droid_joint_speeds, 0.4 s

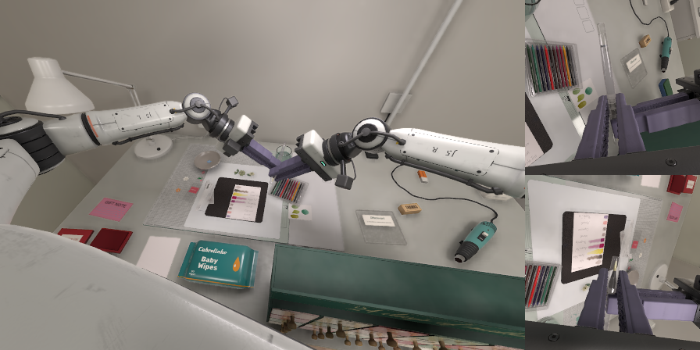R joints 88 17 -104 80 -54 39 32, 495 121 201, -3 72 -69, -16 68 71, 14. L joints 68 56 -78 93 -61 50 20, 524 133 207, 17 -75 -64, -6 -65 76, 11. Torso joints 395. Base. Head 21 49. Camera 143 28 612, 62 24 -75, 36 -93 0

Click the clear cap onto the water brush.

[0.00, 0.00, 0.00, 0.00, 0.00, 0.00, 0.00, 0.93, -0.01, 0.00, 0.01, -0.01, 0.01, 0.00, -0.01, 0.88, 0.000, 0.000, 0.000, 0.000, 0.00, 0.00]
